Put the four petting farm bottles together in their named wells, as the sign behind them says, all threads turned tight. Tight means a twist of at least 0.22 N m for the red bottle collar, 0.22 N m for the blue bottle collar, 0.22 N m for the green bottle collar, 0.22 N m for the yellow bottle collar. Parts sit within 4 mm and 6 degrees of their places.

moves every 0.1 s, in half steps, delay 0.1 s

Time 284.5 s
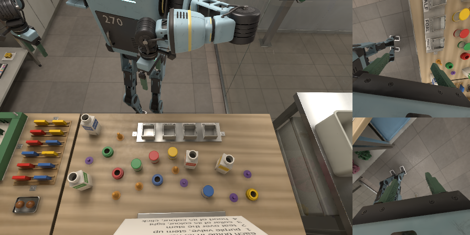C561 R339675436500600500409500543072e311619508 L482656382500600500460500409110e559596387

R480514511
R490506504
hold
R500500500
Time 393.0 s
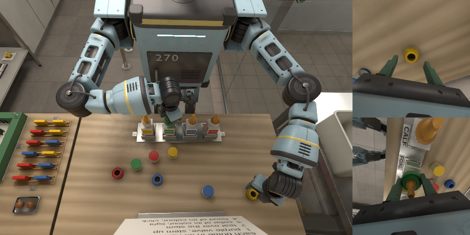C561 R502683346500600500546500411047e425634339 L590705273500600500576500435068e610623343

hold
hold
R500502500500496500500
R500500500500478500500
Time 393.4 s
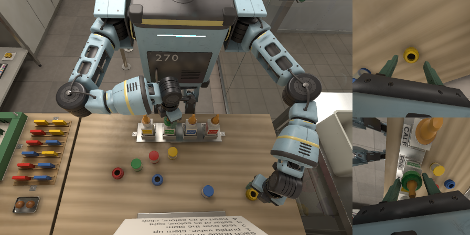C561 R502683346500600500546500411058e425634339 L590705273500600500576500436068e610623343

R500500500502454500500
R500500500500426500500
R498500500500404500500
R500500500500396500500
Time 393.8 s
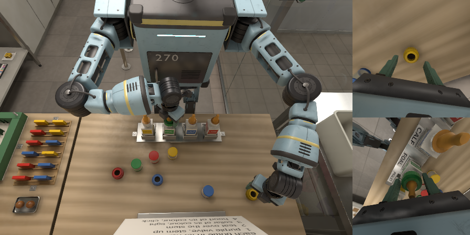C561 R502683346500600500579500439058e425633339 L590705273500600500576500436068e610623343

R500500500500396500500
R500500500500394502500
R500500500500394502500
R502500500500394500500e500482496
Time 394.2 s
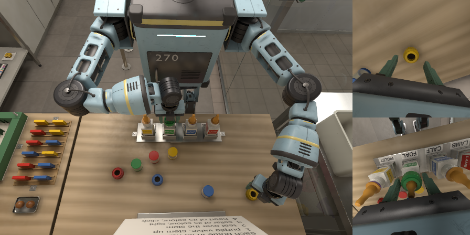C561 R502683346500600500599500514058e425630339 L590705273500600500576500436068e610623343

R500500500500394500500
R498500500500394500500
R500498500500394500500
R500500500500394500500
